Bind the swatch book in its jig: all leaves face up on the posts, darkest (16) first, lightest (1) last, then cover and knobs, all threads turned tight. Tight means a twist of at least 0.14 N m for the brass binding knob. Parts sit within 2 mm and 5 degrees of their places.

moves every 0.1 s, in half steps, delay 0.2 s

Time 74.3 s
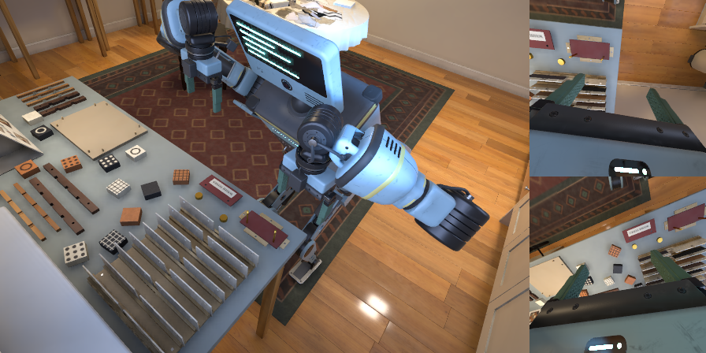C546 R474622434500600499568500427110e445605496 L537641358501600501568500427110e604615335

hold
R500496500 L500496500
R502486501e502488501 L502486501e490504494
R502474501e503476503 L502474501e485502490
R502466501e506464505 L502466501e487490494
R502458501e507460504 L500458500e489478498
R500448500499500502500e510454501 L500448500499500502500e492466503
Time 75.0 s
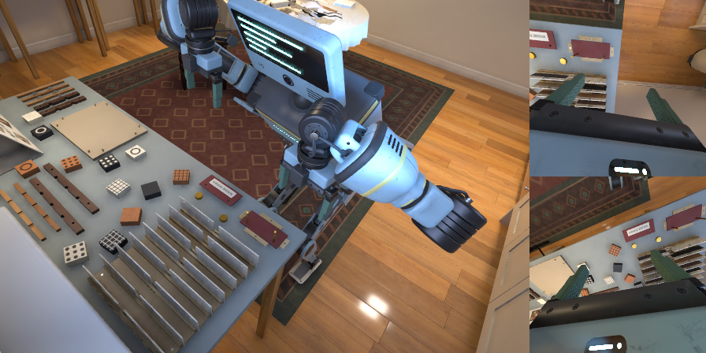C546 R474617434500600499568500427110e446600496 L537635358500600501568500427110e601615334

R500450500e509454502 L500450500e498460506
R500454500e509456502 L500454500e500456506
R500458500e509458502 L500458500e502456507
R500462500e506460502 L500462500e502460507
R500462500e506460502 L500460500e502460504
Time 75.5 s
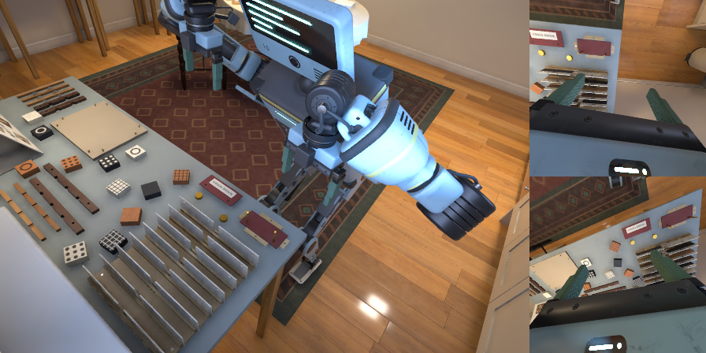C546 R474605434499600499568500427110e448590497 L537623358500600500568500427110e600606334

R500458500e506458502 L500458500e500458506
R500456500e507458504 L500458500e502458507
R500460500e506460502 L500460500e503460505
R500462500e506460502 L500460500e502460504
R500460500e506460502 L500460500e502460504
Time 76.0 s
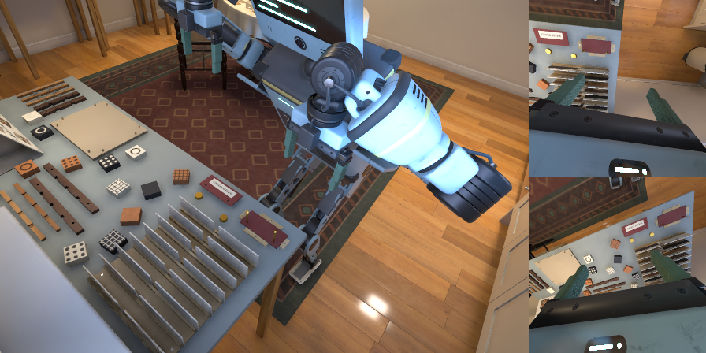C546 R474594434499600499568500427110e450579497 L537612358500600500568500427110e601595336

R500458500e506458502 L500460500e500458506
R500456500e507456504 L500456500e502456507
R500460500e506460502 L500460500e502458507
R500464500e504462501 L500462500e502462504
R498464499e503462503 L498464499e502462504
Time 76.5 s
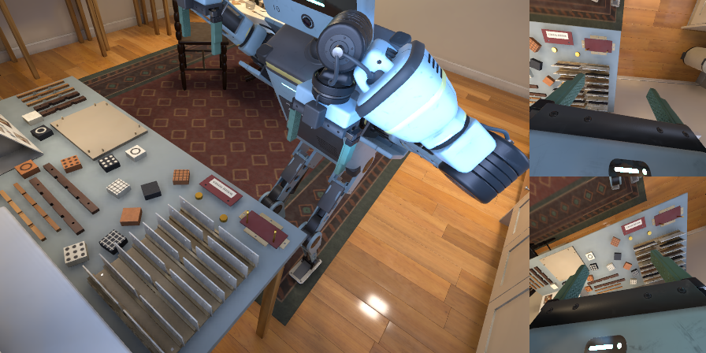C546 R474581434499600499568500427110e452565498 L537600358500600500568500427110e602581338

R497472497e502462504 L498472499e505462504
R498486499501500498500e500476503 L498488499501500498500e503476503
R498498499 L498498499
L498502499
hold
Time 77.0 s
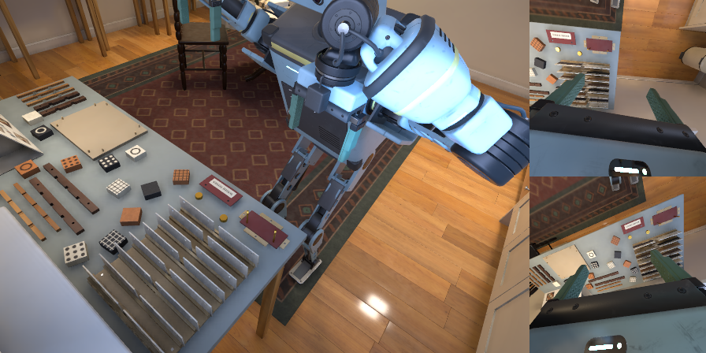C546 R474576434500600500568500427110e453558499 L537594358501600501568500427110e602574339

R502496501
hold
hold
B500498503
B501494509
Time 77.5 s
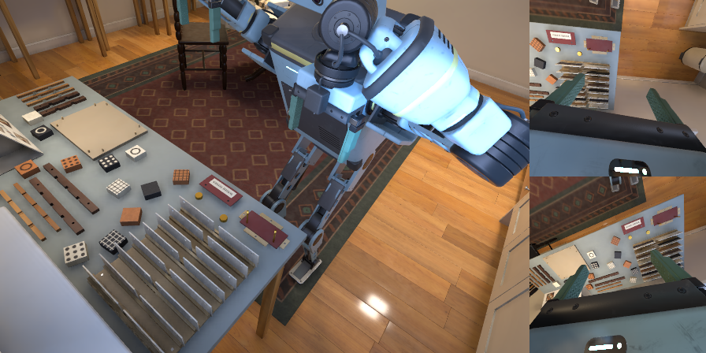C546 R474576434500600499568500427110e453558499 L537594358500600501568500427110e602574338

B501490515
B501487520
B502484525
B502480530
B503477536
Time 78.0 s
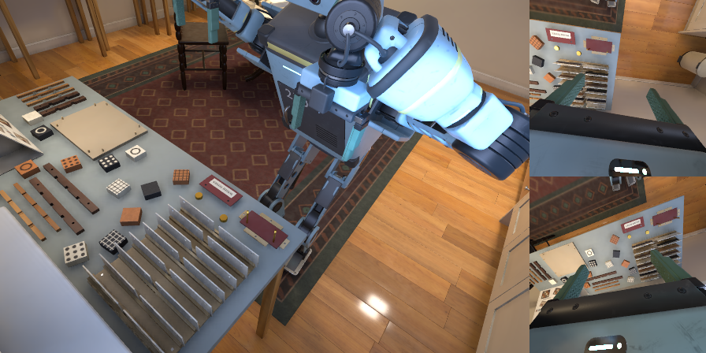C546 R472576432500600499572500430110e449558496 L539594359500600501572500431110e605574342

B503474540
B504472544
B504469547
B504467551
B504465554
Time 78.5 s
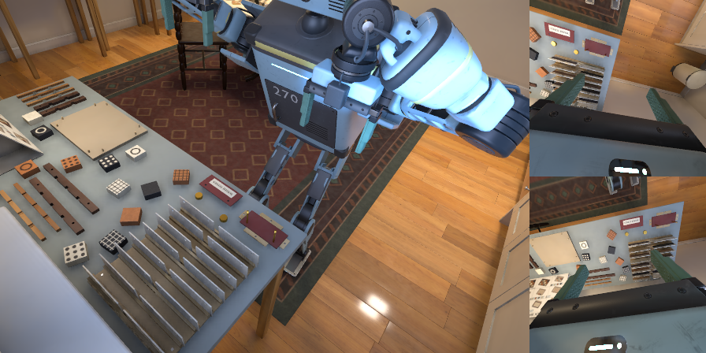C546 R468576426500600499581500442110e436558486 L545594364500600501581500442110e612574356

B505464556
B506463558
B506463558
B505462559
B505462560
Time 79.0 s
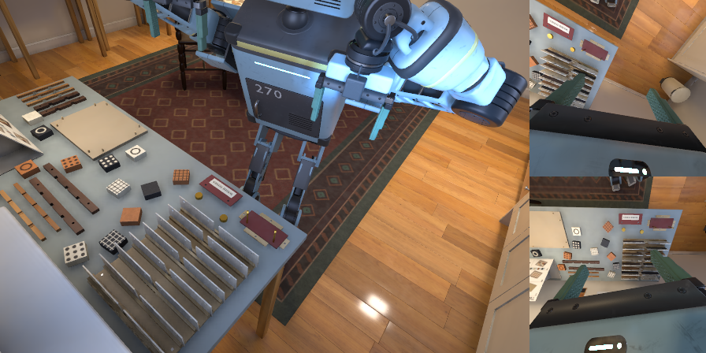C546 R464576416500600499592500460110e421558469 L553594372500600501592500460110e620574378

B505462559
B505463557
B505464556
B505465554
B505467552
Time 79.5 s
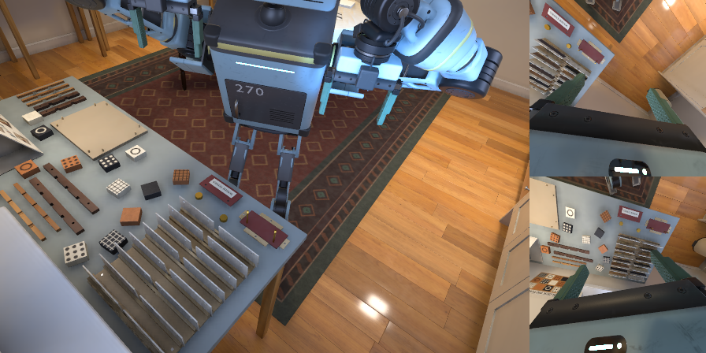C546 R463576405500600500598500481110e408558447 L559594382500600501598500482110e623574402

B504469547
B503472544
B503474541
B503477535
B502480530
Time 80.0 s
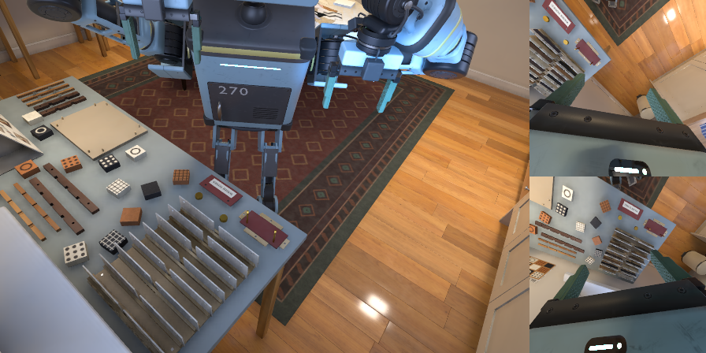C546 R463576396500600500600500501110e401558423 L562594391500600501600500502110e620574427

B502483526
B502487521
B501490515
B500494509
hold
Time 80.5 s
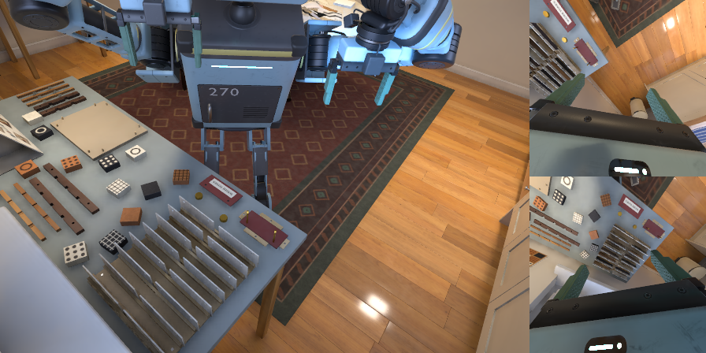C546 R464576391500600500600500510110e400558414 L563594396500600501599500510110e618574435

hold
hold
hold
hold
hold
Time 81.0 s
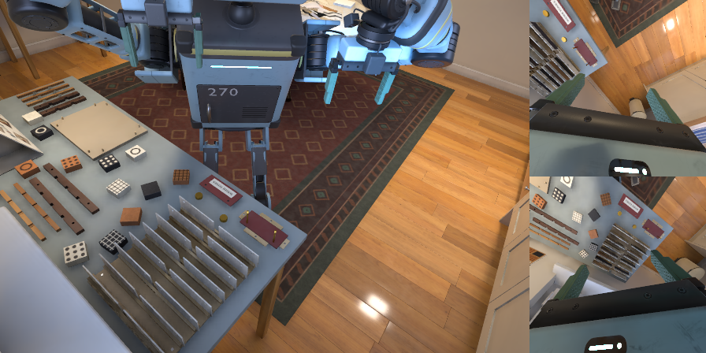C546 R464576391500600500599500511110e400558413 L563594396500600501599500511110e617574437

hold
hold
R504514495498510499460 L494512498500510500463e499496502
R508532488498522496460 L484526494500524500500e499492504
R513558479500540494460 L474544491500542500500e496494499
R519580472498556493460 L465560486500558500500e492508485
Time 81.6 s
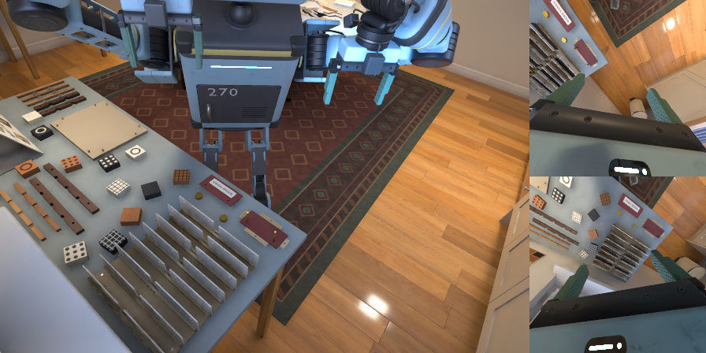C546 R465578390501600499600499506101e399559412 L562596396500600501600500506099e617573437

R523594467497566492460 L459572483500568500500e488524471
R524596466496568489460 L458578482500572500500e486536464
R524598466498570487473 L455578482499572502500e484540463
R524596466499570486500 L455576482499570502500e480536465
R524596466499570486500 L455576482500572500500
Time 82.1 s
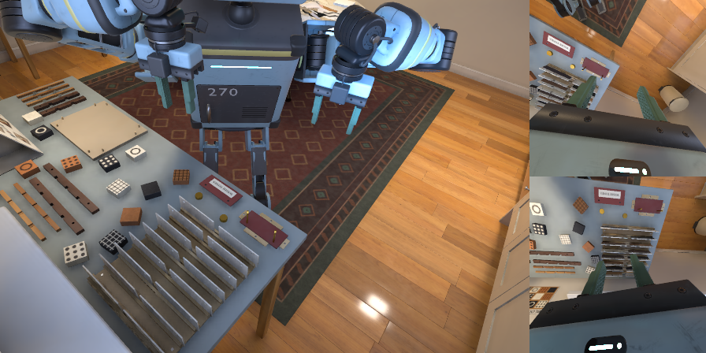C546 R470601382507600494587491452029e395566409 L552614392500600501586500449073e614580430

R522598466502570486500 L455580482500572500500
R523596464503568484500e504528483 L455578482499572502500
R524598466503570484500 L453580484499572502500
R524596466504570483500 L452580482497572500500
R524598466506570481500 L453582481498572499500
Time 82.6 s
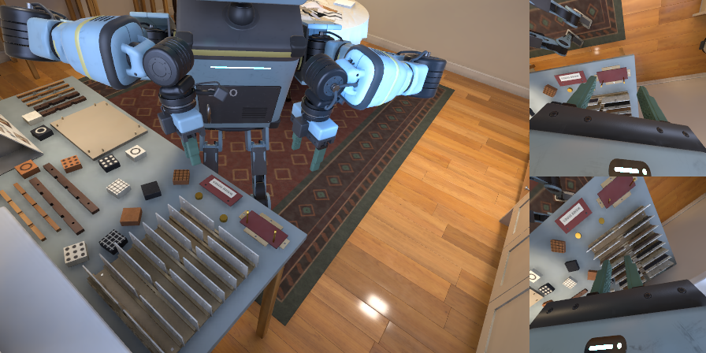C546 R476625373514598489543484411024e396573405 L540633388500600501541501409073e608589422

R523596464506570481500 L453580481500570500500e464542472
R526598464506570481500 L452580482499570502500
R526596464507568480500e522540477 L455580482497570500500
R523592467510566479500 L456576483498566499500
R518576470507556482500 L465560486500552500500
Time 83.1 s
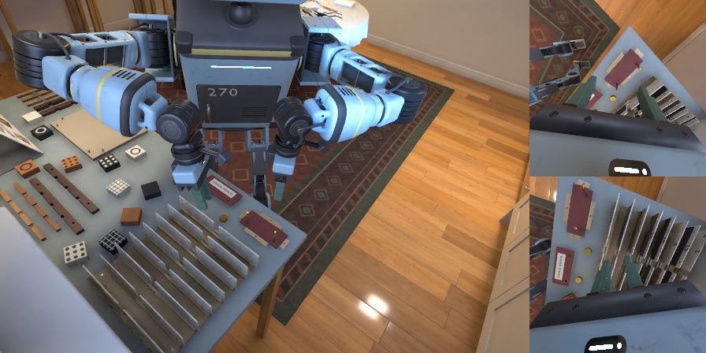C546 R483652363522596483477488403024e400584399 L527655383500600501475501403073e598601413

R514556478505542488500 L475542489499536502500
R508530488501524493500 L488522495499520502500
R504512495500508497500 L496508499
hold
L500500500
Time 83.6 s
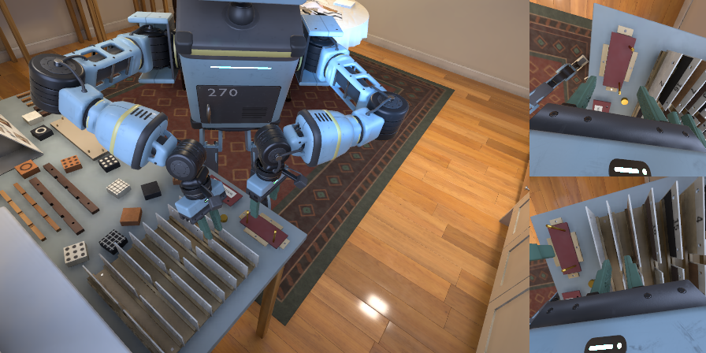C546 R487670357526594478437500423024e404594395 L519670380500600500437500423073e590609409

R500500500
hold
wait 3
R501510498
R504522498
R505538497
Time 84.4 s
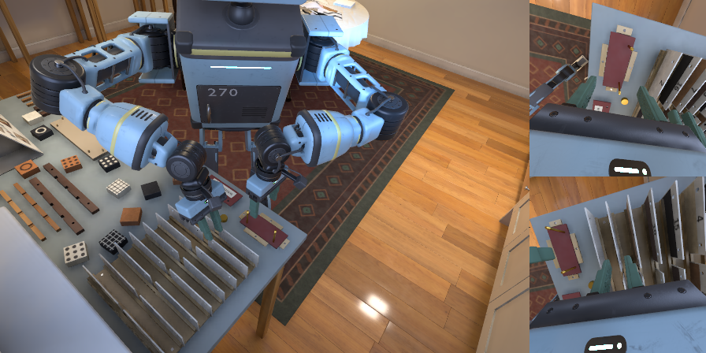C546 R487670357526594478436500423024e404594395 L519670380500600500437500423073e590609409

R505548497
R504550498
R501540498
R500526500e504508498
R500512500501498498476
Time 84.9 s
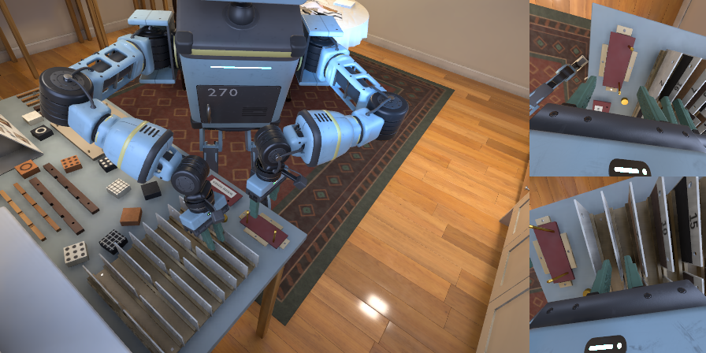C546 R489681356526594478436500423024e407600394 L519670380500600500437500423073e590609409

hold
R500502500500500500500
R500500500
R499498502
R499488502 L494496498493500505500
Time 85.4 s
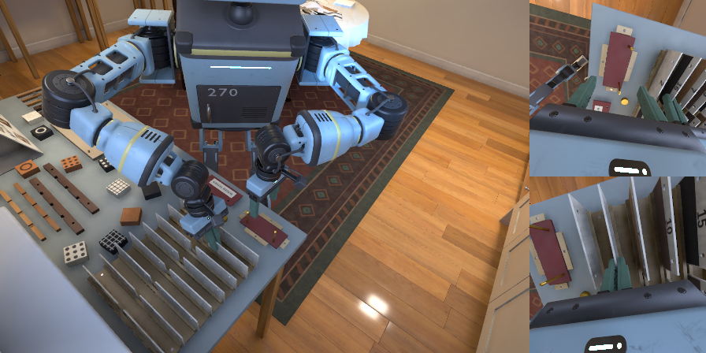C546 R489684356527594479437500422002e408601393 L519670380500600500437500423073e590609409

R502474501501500498500 L488492492485500511500
R503448503505500494500 L481486486473500522500
R505428504512500489500 L472480481463502531500
R505426510522500484500 L466474478456502536500
R510442519530500478500 L464472477456500536500
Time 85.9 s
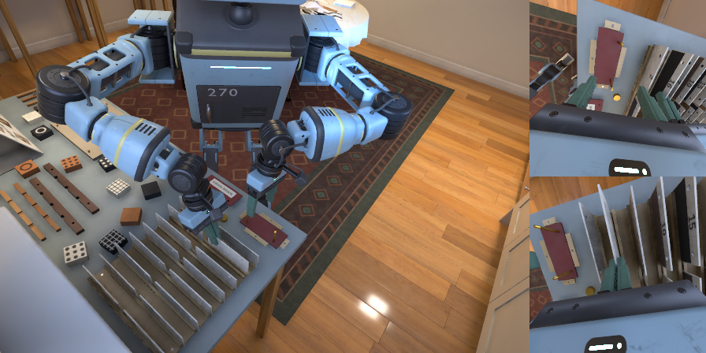C546 R489675356530594481437504423002e406599394 L516668377488598485438481424073e593610411

R514466530536502470500 L469474478460500534500
R517488538542502467500 L475478483468500528500
R517500544545500463500 L484484488479500519500
R517502544545500463500 L491492495488500511500
R516502540541500464500 L497498497
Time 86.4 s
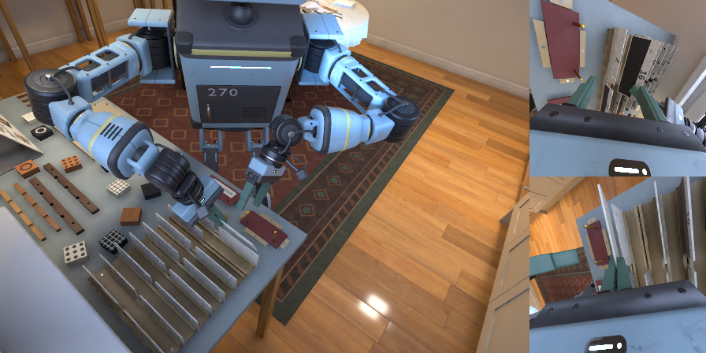C546 R492665364552585510442543431002e398603397 L508661372461579453449439439073e603616417

R514500536536500470500
R509500523524502481500 L500500500
R505500512512500489500
R502500504505500494500
hold
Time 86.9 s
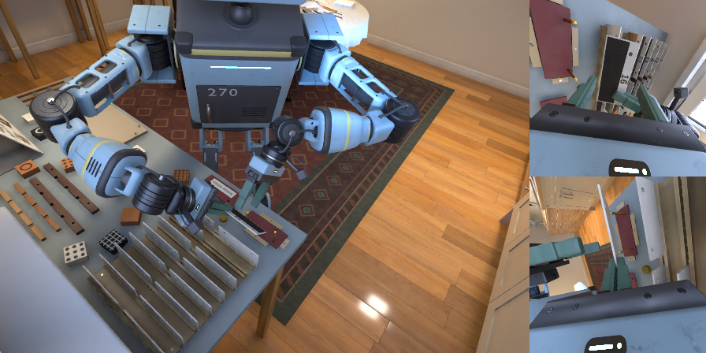C546 R496665373572562532458575450002e394618400 L507660371459577450451436441073e604618418

hold
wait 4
L497510495
L494522492
L489532488498500499500
L487534484
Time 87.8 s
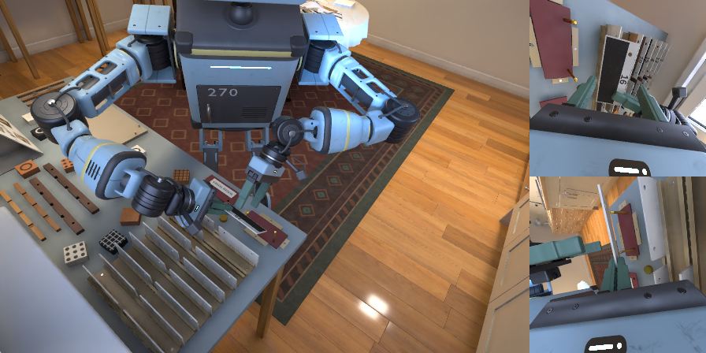C546 R496665373573560533459577451002e394619400 L507661371459577450451436441073e603618417

L490528487
L495516493
L497506497
L498502499501500498480
hold
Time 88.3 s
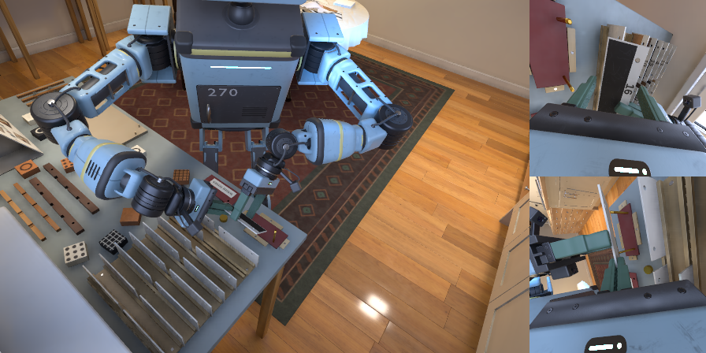C546 R496665373573560533459577451002e394619400 L504669368460577450451436441073e600623416

hold
hold
R500500500500500500522
L500500500500500500494
hold
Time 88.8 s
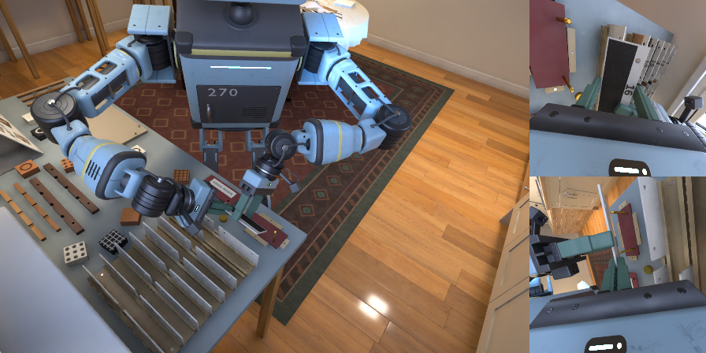C546 R496665373573560533459577451002e394619400 L504669368460577450450436441057e600623416

hold
R498498499 L502500501
R491494495 L507504504505500494500
R479488487497500503500 L516508509513500488500
R463488466488500511500e492470501 L528516519527500478500
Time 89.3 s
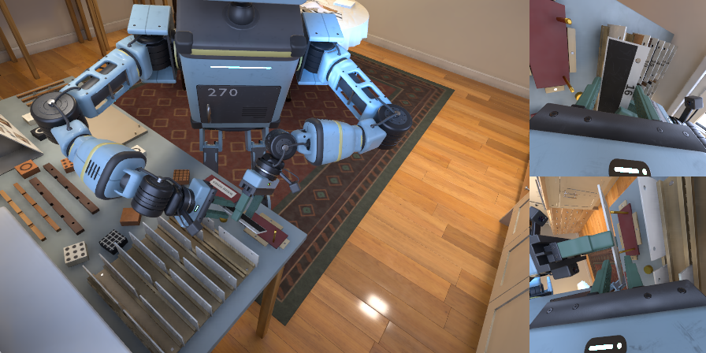C546 R495665373573560533459577451024e394619400 L504669368461578451450437441057e600623416

R453496447479500519500e493460499 L540522527539498470500
R449510430469500526500e502458494 L548522530543498466500
R449526419460500534500 L549522532544500464500
R451528410455500537500 L543520529542500467500
R449530409455500537500 L539522525536500473500
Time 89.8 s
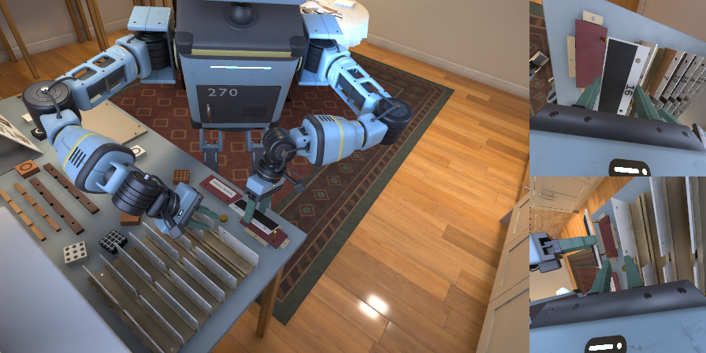C546 R484665360562576520448559438024e393612400 L514674374482596477439471426057e597616413

R448528410455500537500 L525522517524500481500
R451524416457500534500 L512520508511500491500
R462516433467500527500 L505514504504500495500
R475512455477500520500
R488506477488500511500 L500502500
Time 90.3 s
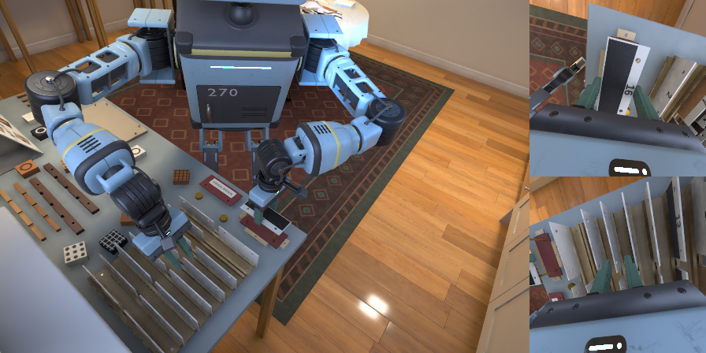C546 R470672335531594484436508423024e399604397 L521680379500600501436501423057e591615410

R498502493495500503500
L498500499
hold
hold
hold
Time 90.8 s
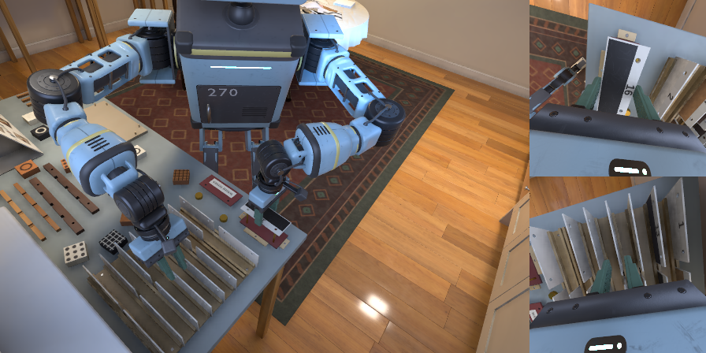C546 R468673332527594478436500423024e400603396 L521680379501600501436501423057e590615410

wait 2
L500502500
L500506500
L500510500500498500500
L500510500
L500508500
L500506500
hold
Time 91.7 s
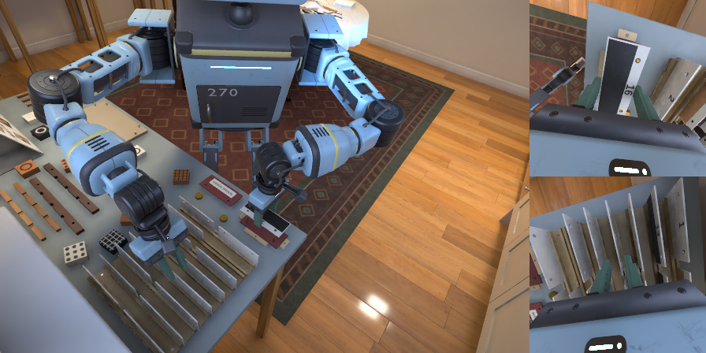C546 R469673332527594478436500423024e400603396 L521682379500600501437501422057e590616410

hold
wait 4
R498510499 L500510500
R500522497 L500522500
R503536497502498501500 L500538500e500512503
R503544497 L500548500499500502500
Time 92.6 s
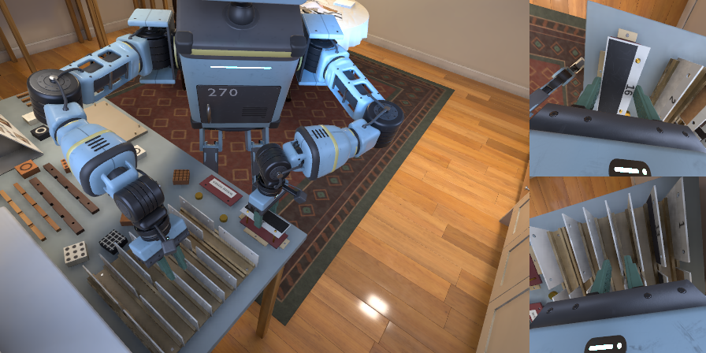C546 R468673332527594478436500423024e400603396 L521683379501600501437501422057e590617410

R501540498 L500544500
R499528502 L500532500
R500512500 L500514500
R500506500498500499476 L500504500500500500516
L501500498
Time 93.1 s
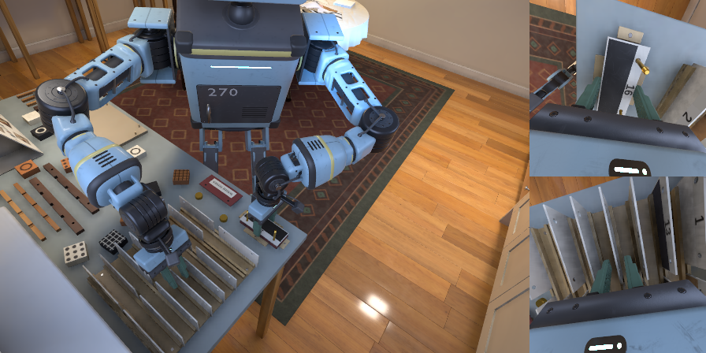C546 R469683331526594479437500423024e402608395 L521693379500600500437500422057e589622411

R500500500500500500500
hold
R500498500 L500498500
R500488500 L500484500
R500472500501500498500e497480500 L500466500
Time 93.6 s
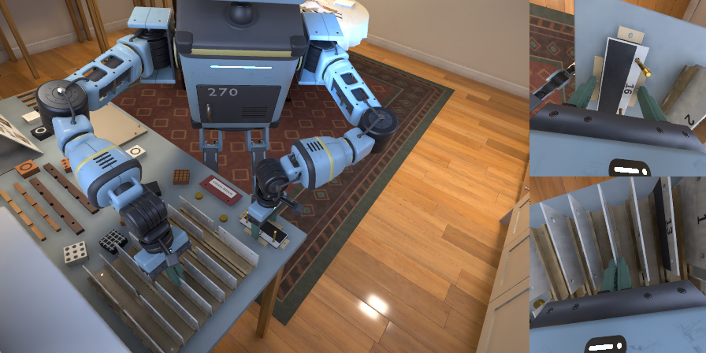C546 R469684331527594478437500423002e402609395 L521694379500600500437500422073e589622411

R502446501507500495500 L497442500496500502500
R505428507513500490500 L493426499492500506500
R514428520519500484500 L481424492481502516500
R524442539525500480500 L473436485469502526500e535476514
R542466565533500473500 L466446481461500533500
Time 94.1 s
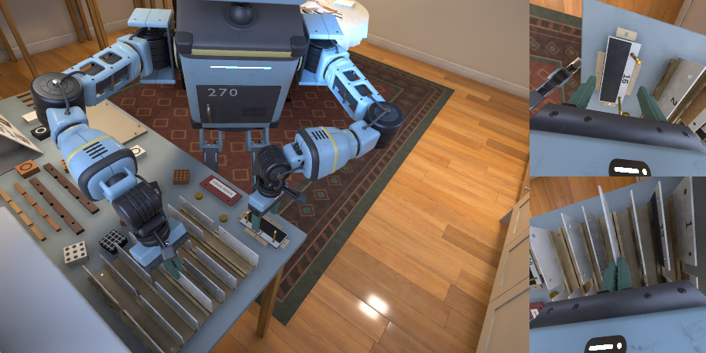C546 R469673332530594483437506423003e401604396 L521682379498600497437496422073e592617411

R556488585537500469500 L462452480457500537500
R570498608544494464500 L460456482456502536500
R579502620548494462500 L466456484460502534500
R575504612545496463500 L478466492471500525500
R562502596543498466500e493548508 L487482494483500514500
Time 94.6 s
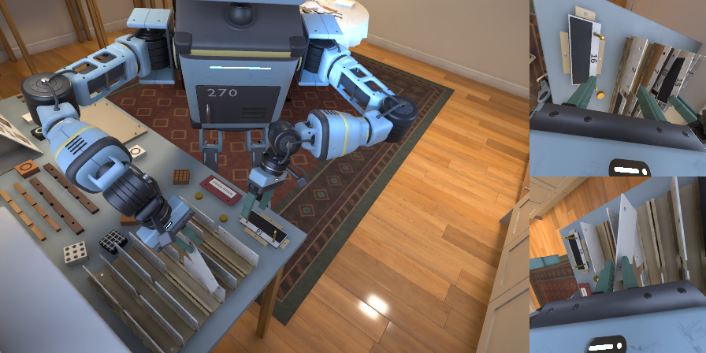C546 R479665348551586507441541431006e396606398 L511668373470588463444452432073e601616416

R547502575535498472500 L490492494492500506500
R534502553524500481500
R519502530512500489500
R506500511504500495500
hold
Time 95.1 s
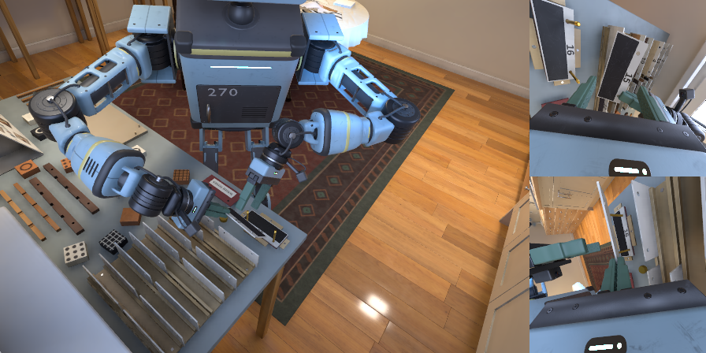C546 R495665372571562532457575449002e395617399 L507663372459576450451436441073e604619418

hold
hold
hold
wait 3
L498508496497504497500
L498518490495508493500
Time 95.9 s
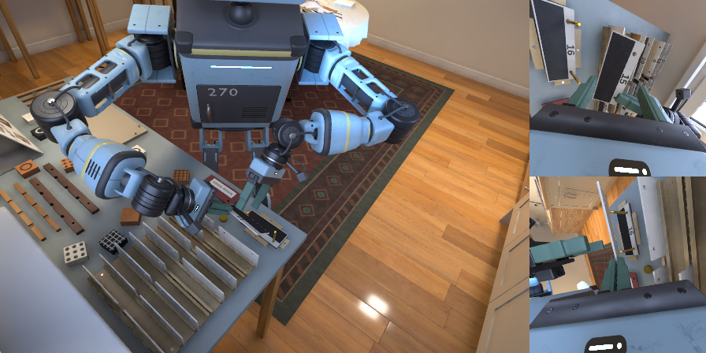C546 R496665373572560533459577451002e394619400 L507663372459577450451436441073e604619418

L496528486495512490500
L496532483495512490500
L496526486495508493500
L498514493495504496500
hold
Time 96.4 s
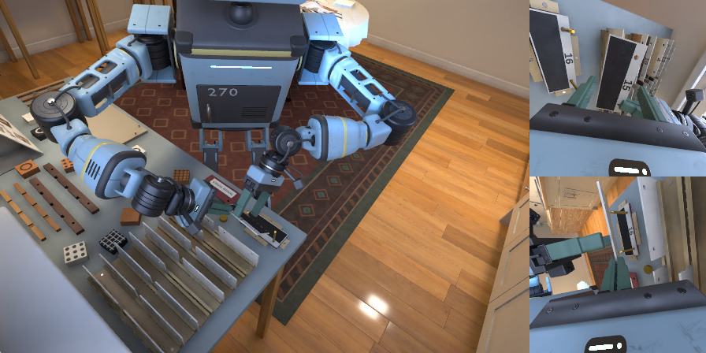C546 R496665373572560533459577451002e394619400 L507668369460577451443437448073e602620417

L498500499500500500480
L498500499
hold
hold
R502500501500500500522
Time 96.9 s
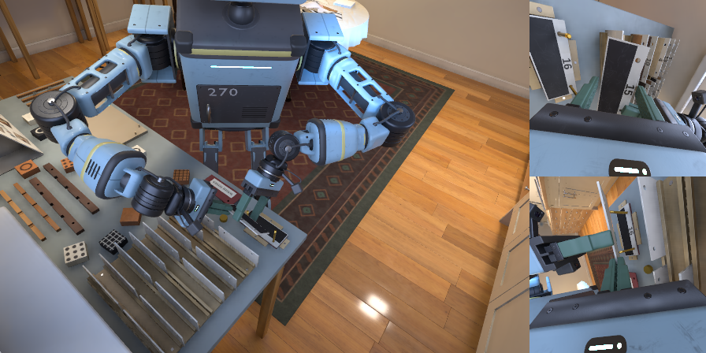C546 R496665373572560533459577451002e394618400 L506670368460577450441437450057e601621417

hold
R500500500 L500500500500500500494
hold
R498500499 L502500501
R488494495 L506502505507500495500
